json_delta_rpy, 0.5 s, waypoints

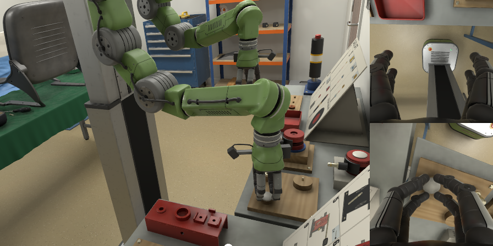R 494 -260 40, 0 0 -100, -35 94 0, 5, tips 19 -10 148, 18 11 148, -18 12 147, -18 -12 147. L 360 118 168, 0 0 -100, 0 -100 0, 126, tips 18 74 147, 18 -74 147, -18 -74 147, -18 74 147. Base. Camera 601 -855 536, -42 80 -43, 90 42 -11

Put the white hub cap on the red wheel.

{"right": {"position": {"x": 0.1, "y": 0.0, "z": 5.8}, "grip": 0.00, "thumb": {"thumb_x": -0.7, "thumb_y": 11.3, "thumb_z": -4.4}, "index": {"index_x": 0.0, "index_y": -15.0, "index_z": -5.6}, "middle": {"middle_x": 0.0, "middle_y": -12.8, "middle_z": -4.7}, "ring": {"ring_x": 0.0, "ring_y": 14.9, "ring_z": -4.8}}, "left": {"position": {"x": 0.2, "y": -0.1, "z": -0.1}}}
